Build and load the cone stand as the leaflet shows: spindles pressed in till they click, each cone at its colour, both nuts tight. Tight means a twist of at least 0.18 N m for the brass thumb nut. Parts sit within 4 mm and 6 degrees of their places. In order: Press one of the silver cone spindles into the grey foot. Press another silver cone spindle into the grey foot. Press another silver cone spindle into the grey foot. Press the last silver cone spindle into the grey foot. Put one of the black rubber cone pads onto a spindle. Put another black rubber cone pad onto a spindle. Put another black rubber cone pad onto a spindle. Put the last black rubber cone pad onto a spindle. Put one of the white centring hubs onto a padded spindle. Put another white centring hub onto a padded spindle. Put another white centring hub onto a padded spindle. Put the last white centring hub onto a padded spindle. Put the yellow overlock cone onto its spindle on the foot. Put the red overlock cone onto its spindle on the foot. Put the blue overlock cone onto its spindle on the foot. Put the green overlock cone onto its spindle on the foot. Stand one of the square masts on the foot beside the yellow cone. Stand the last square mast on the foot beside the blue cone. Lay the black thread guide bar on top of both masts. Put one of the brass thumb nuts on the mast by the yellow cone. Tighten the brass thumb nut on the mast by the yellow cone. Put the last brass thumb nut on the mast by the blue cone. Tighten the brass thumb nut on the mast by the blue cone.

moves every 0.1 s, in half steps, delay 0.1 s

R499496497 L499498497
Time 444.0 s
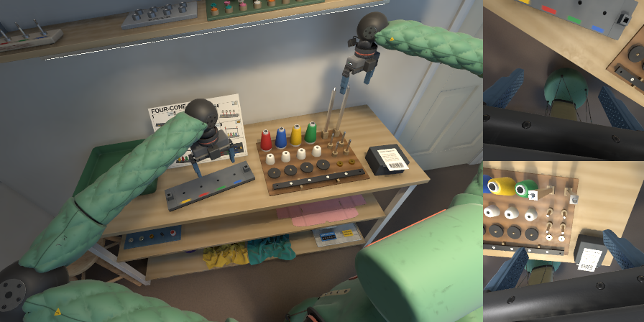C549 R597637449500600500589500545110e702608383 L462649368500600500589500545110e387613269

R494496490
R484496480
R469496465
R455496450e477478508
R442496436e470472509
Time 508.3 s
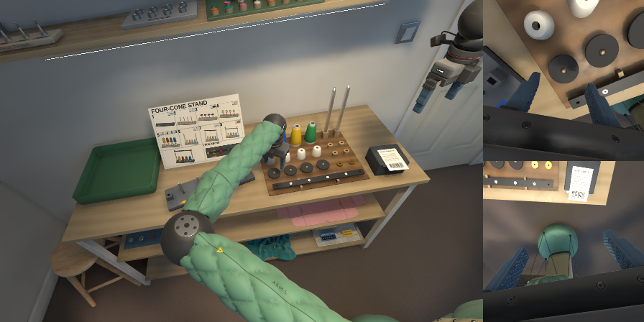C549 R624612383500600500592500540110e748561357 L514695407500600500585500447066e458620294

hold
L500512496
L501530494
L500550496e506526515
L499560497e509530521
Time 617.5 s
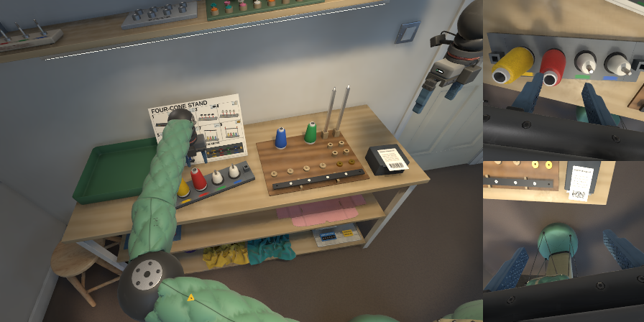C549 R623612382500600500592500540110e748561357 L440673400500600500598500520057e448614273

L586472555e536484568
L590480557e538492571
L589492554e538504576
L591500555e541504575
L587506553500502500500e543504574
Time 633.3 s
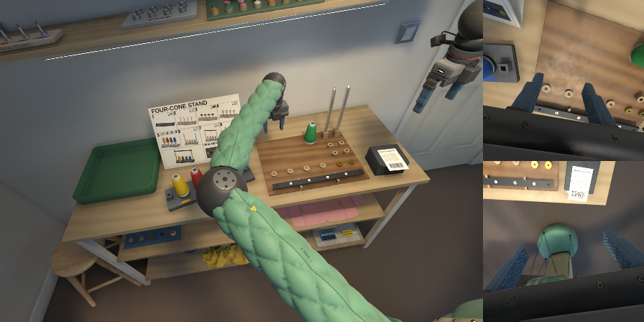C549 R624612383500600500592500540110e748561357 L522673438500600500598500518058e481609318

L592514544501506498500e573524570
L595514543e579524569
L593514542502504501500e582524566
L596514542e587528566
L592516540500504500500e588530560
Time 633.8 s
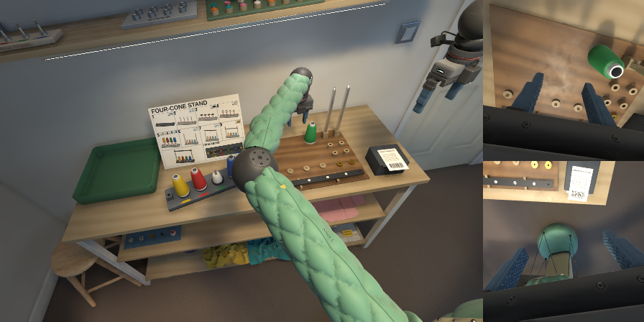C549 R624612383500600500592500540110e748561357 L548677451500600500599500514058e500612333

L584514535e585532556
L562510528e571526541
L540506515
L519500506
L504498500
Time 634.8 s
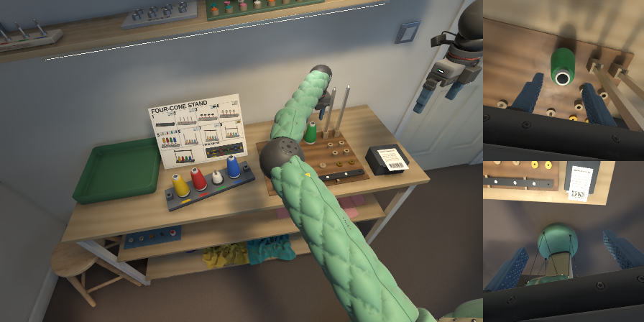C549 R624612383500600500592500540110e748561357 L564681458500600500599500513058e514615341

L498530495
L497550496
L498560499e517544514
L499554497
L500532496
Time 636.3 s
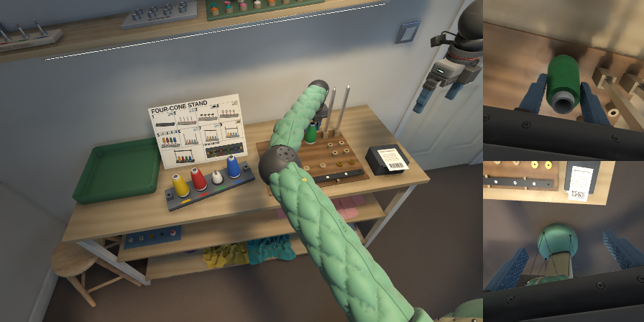C549 R624612383500600500592500540110e748561357 L564697458500600500599500513047e513623342

hold
L499496497
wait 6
L497496496
hold
L497496496
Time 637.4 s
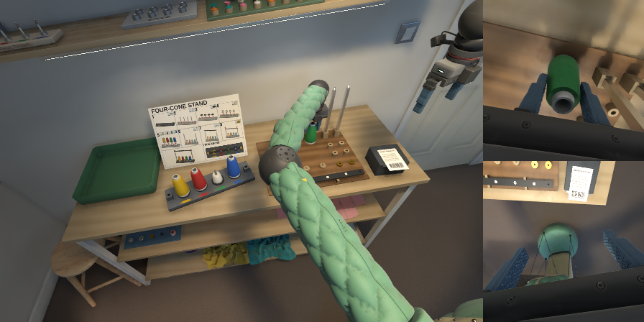C549 R624612383500600500592500540110e748561357 L564697458500600500599500513047e513623342

hold
hold
L496486495
L490474490
L469464478
L443458466e467486482
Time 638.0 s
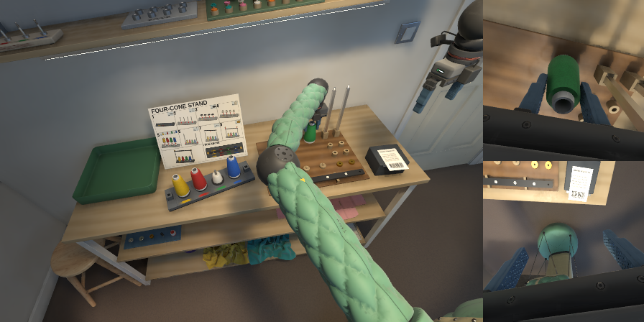C549 R624612383500600500592500540110e748561358 L561693456500600500599500513047e509621340

L423452457500498500500e451480468
L413450450e443480462
L412452449498498499500e444482457
L412452449498498499500
L412452449
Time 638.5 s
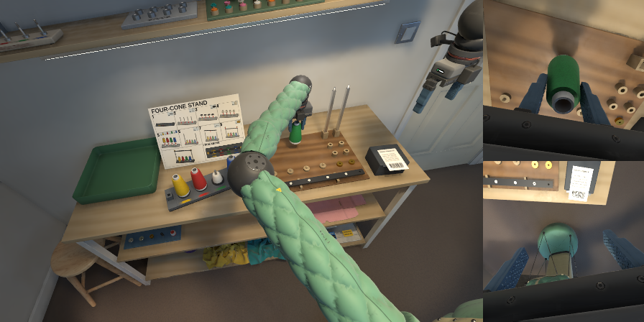C549 R624612382500600500592500540110e748561357 L538680444500600500599500514047e490612326

L410454448500498500500e448488453
L412456449e453488453
L410452448500498500500e454490452
L413456447e458496456
L410458448e461496455
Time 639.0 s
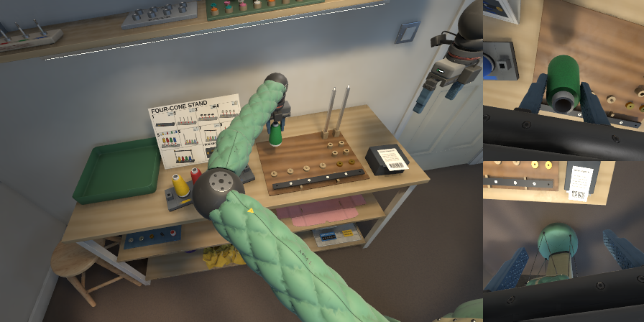C549 R624612382500600500592500540110e748561357 L513669430500600501599500516047e473607309

L407456449500498500500e463494455
L409460450e467496457
L405462448500498500500e466498454
L407466449500498500500e469504458
L405472450e472504459
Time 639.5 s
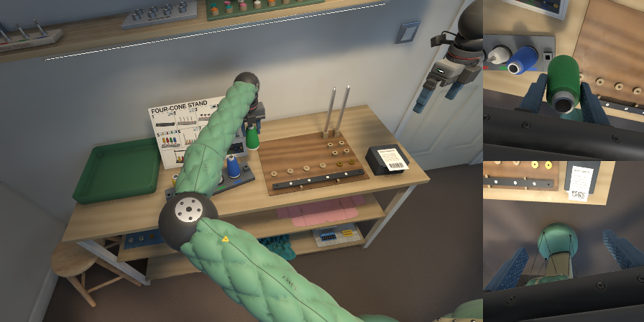C549 R624612383500600500592500540110e748561357 L487659417500600501598500517047e461604292

L404476451499498502500e476506461
L404484451e476510464
L407500453500498500500e476520469
L411524458e478528474
L420546463500498500500e481534480
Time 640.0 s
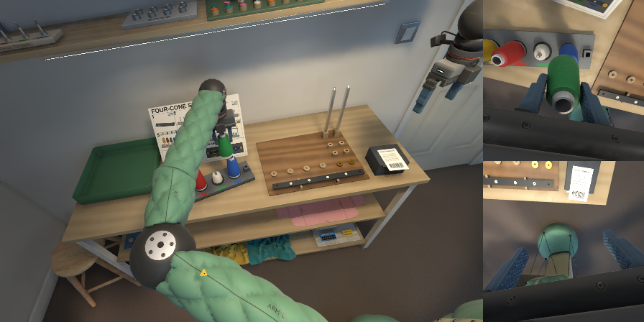C549 R624612382500600500592500540110e748561358 L461659405500600501598500519047e452606277

L439556473e487534491
L460556482e493532501
L482538490
L494518494
hold
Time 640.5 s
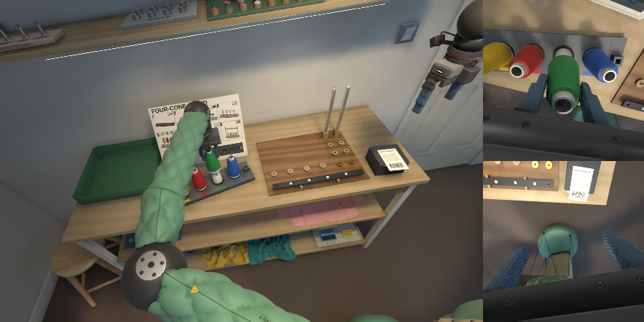C549 R623612382500600500592500540110e748561357 L450672401500600501598500520047e449612273

L502496496
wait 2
L503496499
hold
L504496500
L506496501
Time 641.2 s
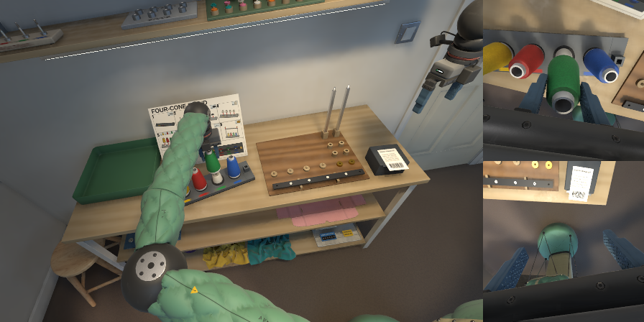C549 R624612382500600500592500540110e748561357 L450672401500600501598500520047e449612273

hold
hold
hold
L499506497
L499516497
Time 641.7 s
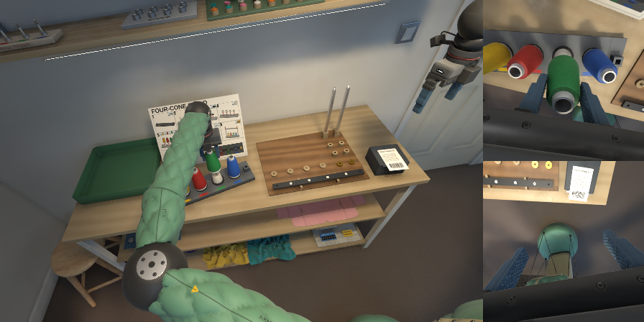C549 R624612382500600500592500540110e748561357 L451672401500600501598500520047e449612273

L501522498
L501526498
L501538498
L501548498e504526523
L501548498e505520523
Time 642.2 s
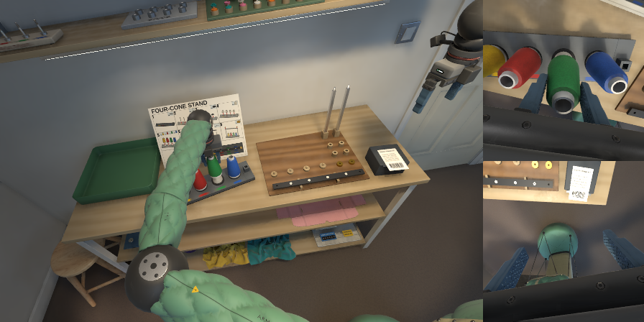C549 R624612382500600500592500540110e748561357 L450683401500600500598500520047e448617274

L503542499
L504528497
L502516496
hold
L501498498
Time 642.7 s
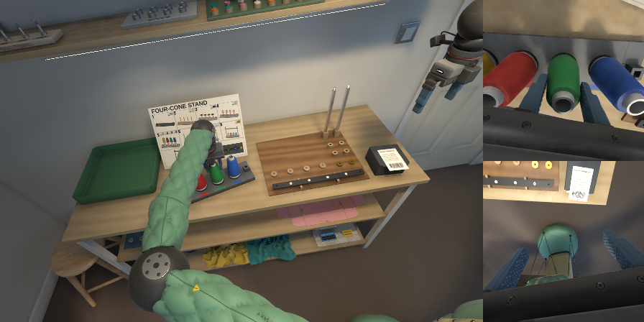C549 R624612382500600500592500540110e748561358 L450691401500600501598500520047e448620274

hold
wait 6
L501496498500500500511
hold
hold
L502496496
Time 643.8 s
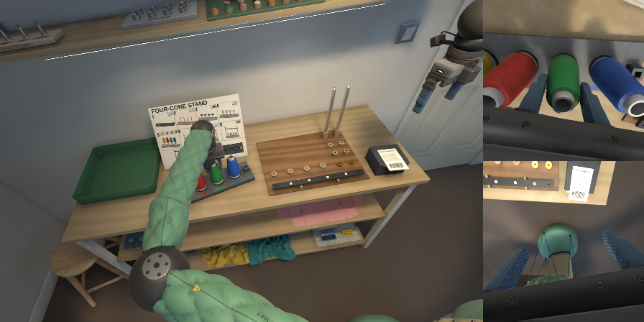C549 R624612382500600500592500540110e748561358 L450691401500600501598500520057e448620274

hold
hold
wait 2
L501480498
L501462498
L503446499
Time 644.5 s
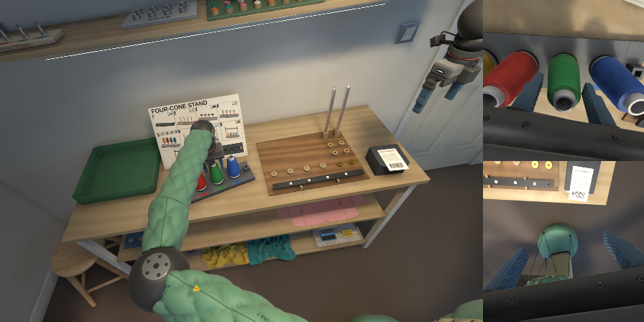C549 R624612383500600500592500540110e748561358 L450689401500600501598500520058e448619274

L505440498500500500473e511480517
L513444498
L525448500
L549446502
L572438506
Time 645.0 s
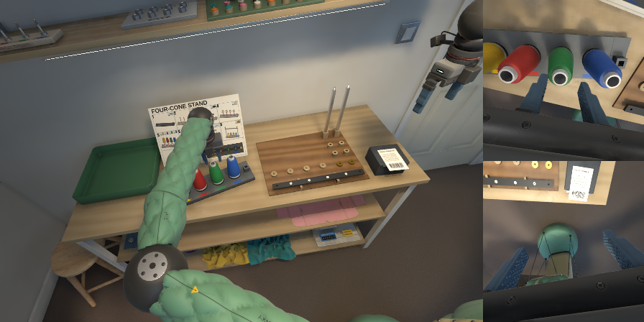C549 R624612382500600500592500540110e748561357 L454675401500600501598500520030e449613274

L587438507e521470532
L593444510e524470539
L597446515e528474545
L595454518500502500500e529482550
L596458521e534482555
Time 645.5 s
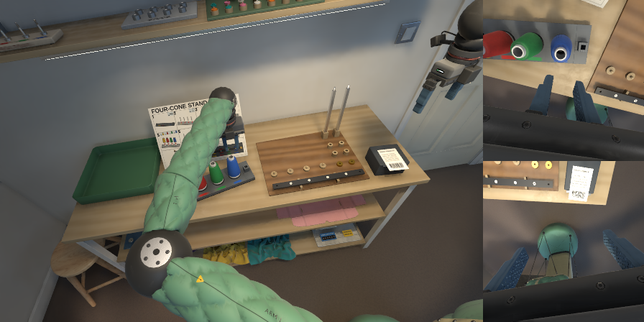C549 R624612382500600500592500540110e748561358 L478660404500600501598500519031e454604280

L598462525498502499500e538482560
L599466527e541484562
L596472528500502500500e543486563
L600474530500504500500e546492566
L600476535e551490569
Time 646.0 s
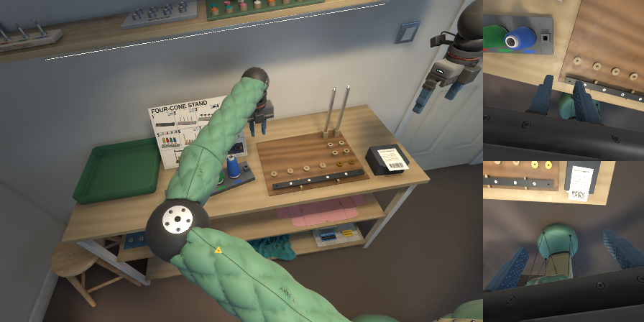C549 R624612383500600500592500540110e748561357 L505651412499600500598501517031e464598293

L597480535501502498500e554492568
L596482537501502498500e556494568
L596484537e560498570
L593484538500502500500e564498570
L594486541e570500571
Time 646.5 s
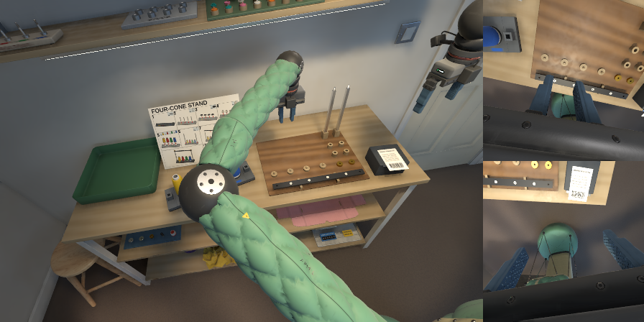C549 R624612383500600500592500540110e748561357 L530647421500600500599500516031e476594306

L594486541500502500500e573502570
L593486542e576506569
L591488546503502499500e580508570
L591490550e588512569
L586490555e596514571
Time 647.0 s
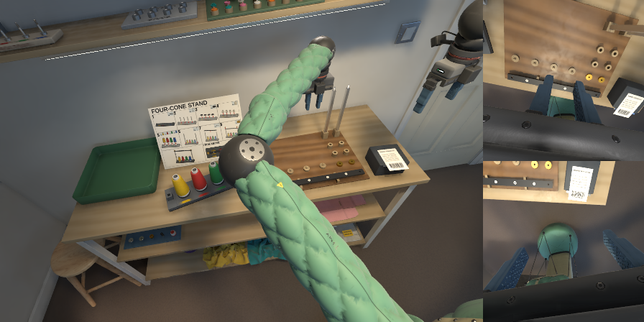C549 R624612383500600500592500540110e748561357 L559644435500600500599500514031e500592326

L582492559e601518570
L575492562e608522569
L559494562e604526560
L543496558e599530557
L525498550e587532546
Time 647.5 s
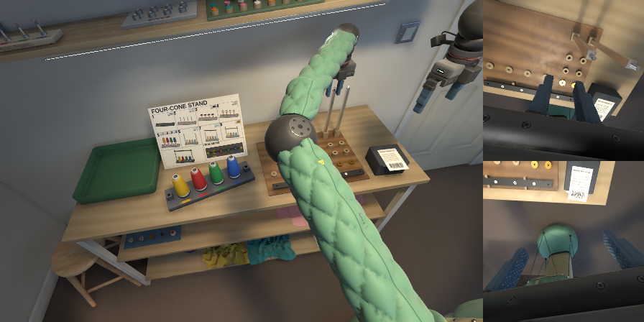C549 R624612383500600500592500540110e748561357 L578643451500600500599500514031e520594338

L512498541e577530538
L503496527
L501496514
hold
hold
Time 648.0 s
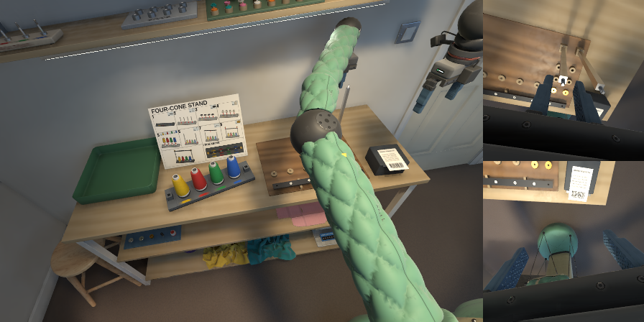C549 R624612383500600500592500540110e747561357 L583643462500600500599500514031e534598344

hold
hold
hold
L496498495
hold
hold
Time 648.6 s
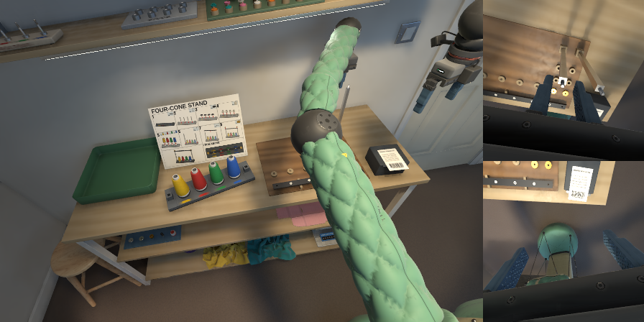C549 R624612383500600500592500540110e748561357 L582643462500600500599500514031e534598344

hold
L498508495
L498520495
L498538495
L498552495
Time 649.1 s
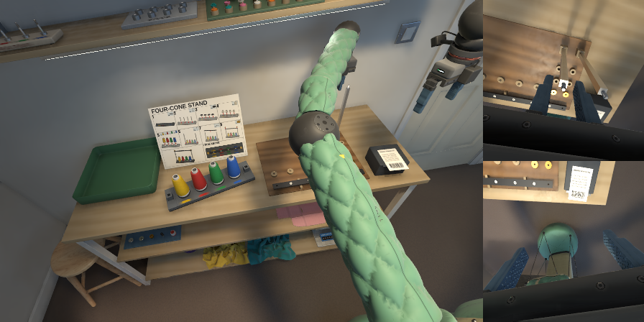C549 R624612383500600500592500540110e747561357 L582648462500600500599500514031e532600344

L497556496e510538515
L499548497500500500500
L500534496
L500520496
L498506495
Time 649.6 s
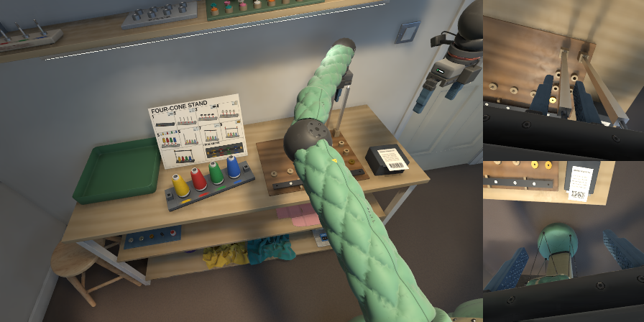C549 R624612383500600500592500540110e748561357 L582660462500600500599500514031e530605345

L498500495
hold
L499496497500500500470
hold
hold
hold
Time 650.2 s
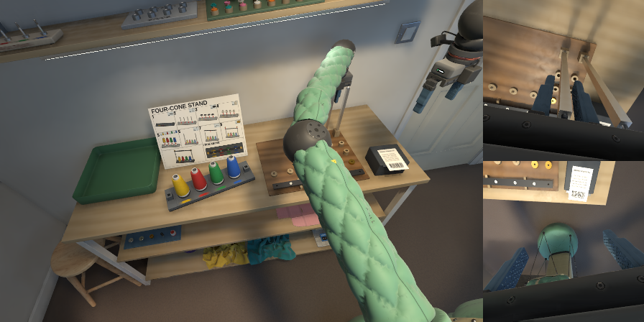C549 R624612383500600500592500540110e748561357 L582661462500600500599500514012e530606345

hold
hold
L497482496
L497466496
L500452496
L498448495
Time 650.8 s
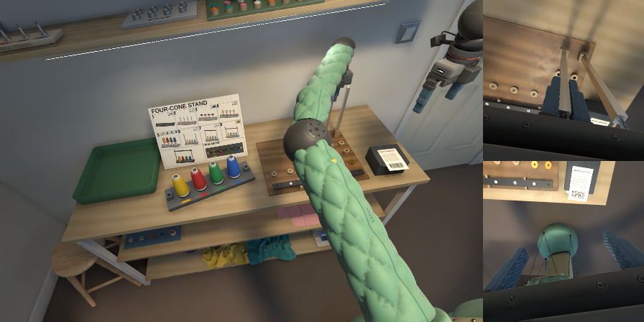C549 R624612383500600500592500540110e748561357 L582657462500600500599500514012e530604345

L493454492e524492506
L484468487e511494501
L464478471e478496490
L440486455e447500480
L421488445e428500469
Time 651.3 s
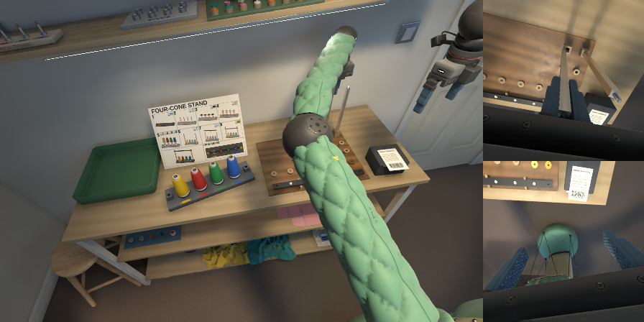C549 R624612383500600500592500540110e747561358 L578648459500600500599500514012e526599342

L414490436e420500463
L411490433498498499500e420500458
L413490434498496499500e426502457
L412492435500496500500e428504453
L411492437500496500500e430506452
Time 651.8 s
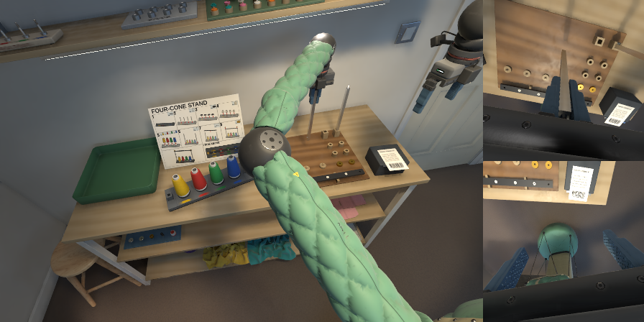C549 R624612382500600500592500540110e748561357 L553646441500600500599500515012e496594324

L411492437498496499500e436508451
L410492436498496499500e438508447
L410492436500496500500e440508447
L411490437500496500500e444510448
L410492436500494500500e444512444
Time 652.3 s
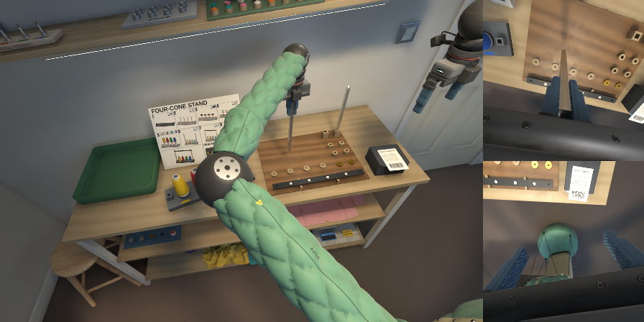C549 R624612383500600500592500540110e748561357 L531645426500600500598500519012e479594309

L410494439e450512445
L409492441497496501500e456514448
L407490442497496501500e458512447
L407492442500496500500e459512446
L407494442500494500500e462516445
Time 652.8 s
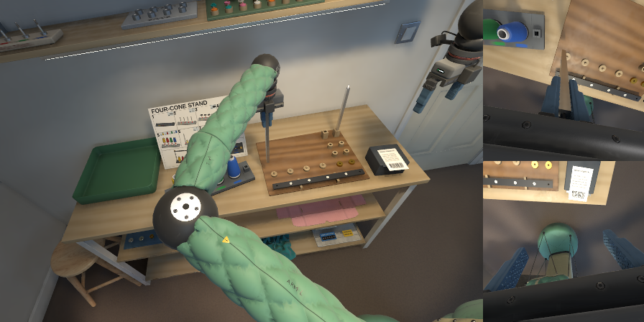C549 R624612383500600500592500540110e748561358 L503644409500600500597500523012e461595286

L408494443e466518449
L408494447500496500500e468518450
L408494447500494500500e472516452
L406496446e475514454
L405496448500496500500
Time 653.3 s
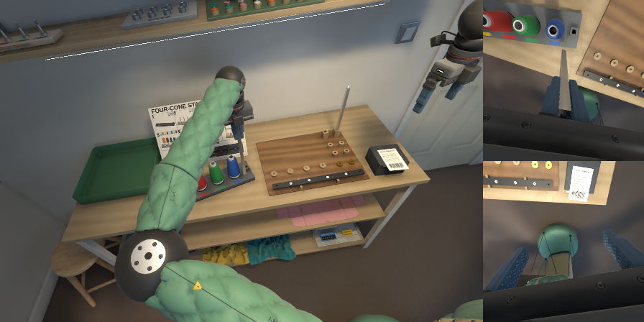C549 R624612382500600500592500540110e748561358 L479643396500600500596500527012e452598272

L407496449500496500500
L405498448499496502500e481518460
L406498450499494502500e485514464
L404498454e488514468
L405500457500496500500e488518475
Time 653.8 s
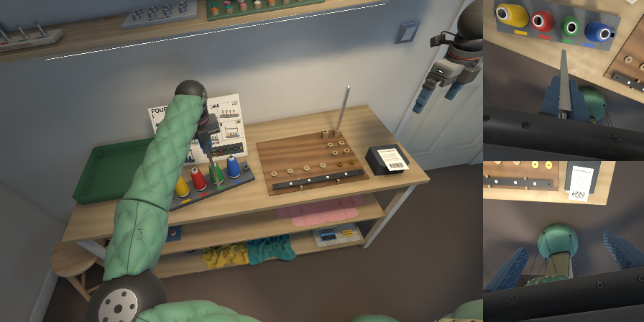C549 R624612382500600500592500540110e748561358 L450644381500600500595500532012e445603254

L405500461500496500500e492516482
L402502466500496500500e495514493
L401502477501494503500e498514504
L400502486e501510523
L406504501500498500500e507508541
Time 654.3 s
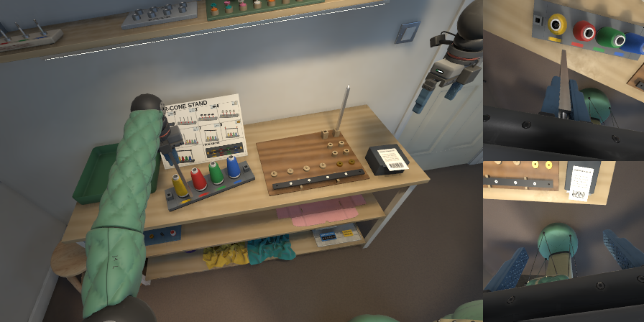C549 R623612382500600500592500540110e748561358 L421645373500600500593500536012e442606249

L414504514
L432504524
L451502526
L471500523
L483498518501500503500
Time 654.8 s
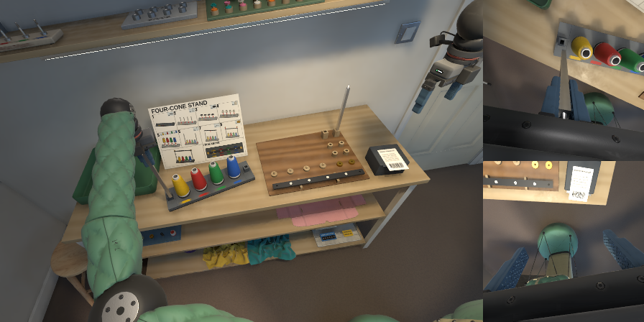C549 R623612383500600500592500540110e748561358 L401648378501600500593499536012e445607260

L491496511
L496494507
hold
hold
hold
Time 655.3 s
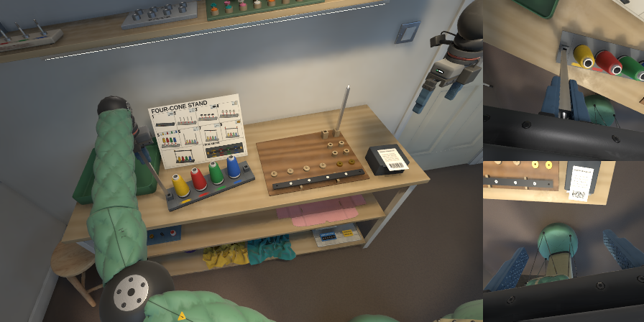C549 R623612382500600500592500540110e748561358 L398648380500600500593500536012e446608263

hold
hold
L507494499
L509494500
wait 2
L504494497
hold
L503498499
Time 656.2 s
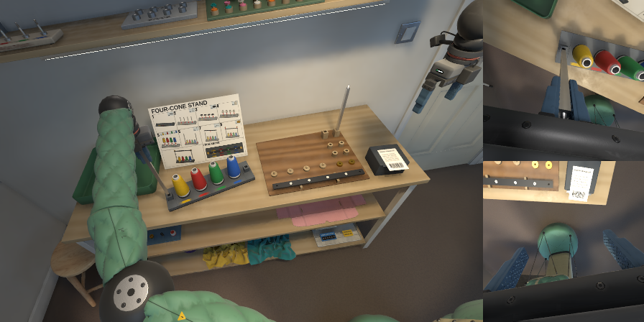C549 R623612382500600500592500540110e748561358 L399648381500600500593500536012e446608263

L503502499
L503504499
L503506499
L503508499
L503506499e507506520
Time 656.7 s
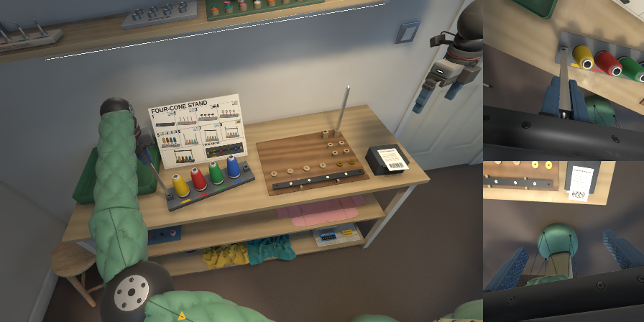C549 R623612382500600500592500540110e748561358 L399650381500600500593500536012e446608263

L504506497e506502522
L505504498
L503504499
L503506499
L503506499
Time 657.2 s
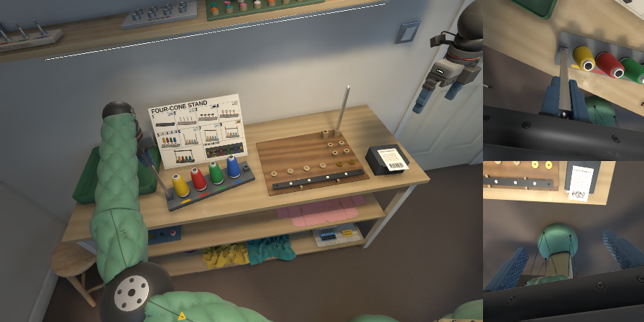C549 R624612382500600500592500540110e748561358 L399653381500600500593500536012e446609263

L504506497
L504506497
L504506497
L504506497
L503504499
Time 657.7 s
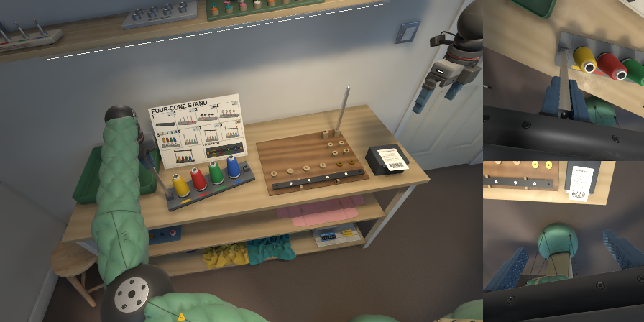C549 R623612382500600500592500540110e748561358 L399656381500600500593500536012e445611262

L503504499
L504506500
L505506498
L504504497
L503504499
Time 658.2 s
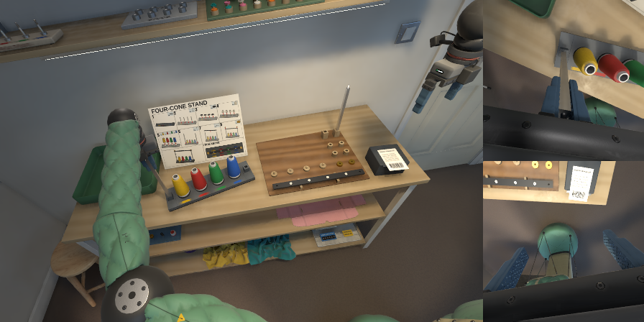C549 R623612382500600500592500540110e748561358 L399659381500600500593500536012e445612262

L503506499
L504506497
L504504497
L504502497
hold
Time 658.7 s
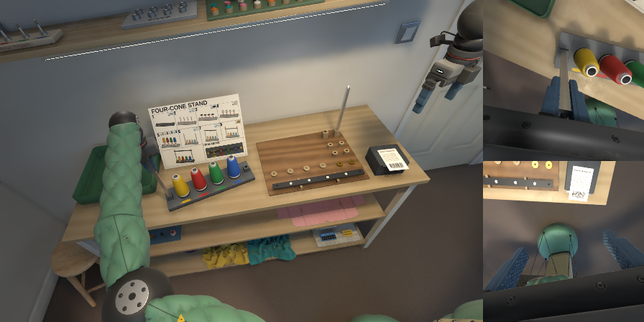C549 R624612382500600500592500540110e748561358 L399661381500600500593500536012e444613262

hold
L503496499
hold
hold
hold
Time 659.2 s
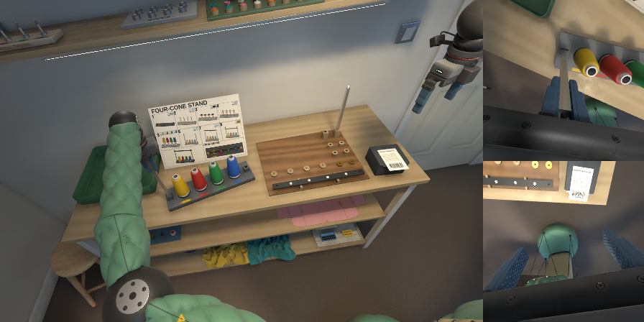C549 R623612382500600500592500540110e748561358 L399661381500600500593500536012e444613262

hold
L504494497
hold
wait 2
L503496499500500500518
hold
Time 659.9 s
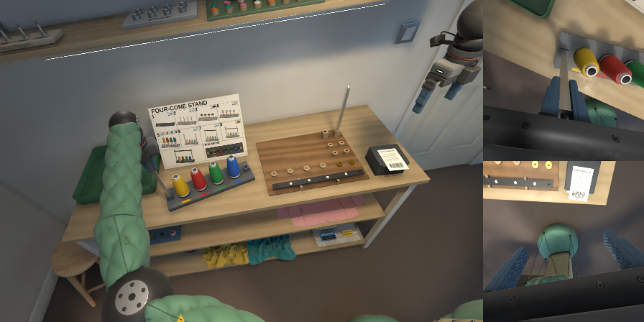C549 R623612382500600500592500540110e748561358 L399661381500600500593500536012e444613262

hold
L504496497
L504490497
L503478499
L503458499
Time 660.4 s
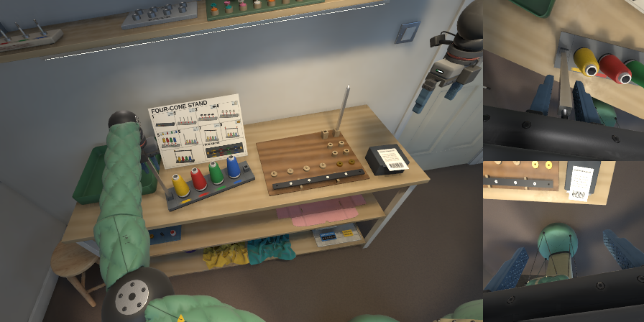C549 R623612382500600500592500540110e748561358 L399660381500600500593500536030e444613262

L503434499
L504422497
L505436498e517476532
L504458497
hold
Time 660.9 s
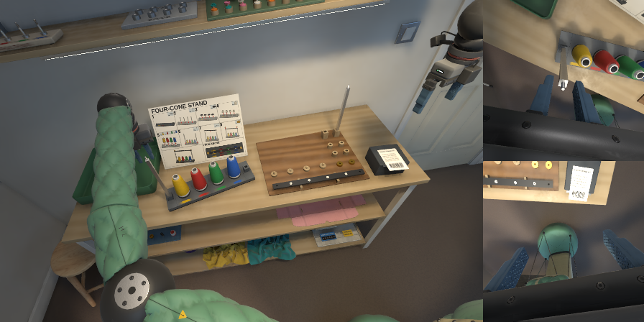C549 R624612382500600500592500540110e748561358 L399644381500600500593500536030e447606264

L501494498
hold
hold
L510486499
L519474499
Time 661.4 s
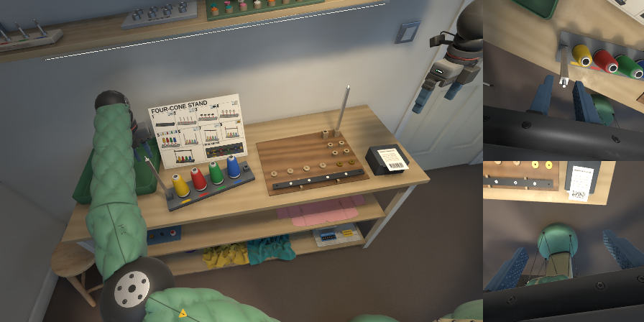C549 R623612382500600500592500540110e748561358 L399643381500600500593500536030e447606264

L537466502500502500500
L557466504500504500500
L578464509500504500500e507486508
L593462513500506500500e509482512
L601466515500506500500e509486516
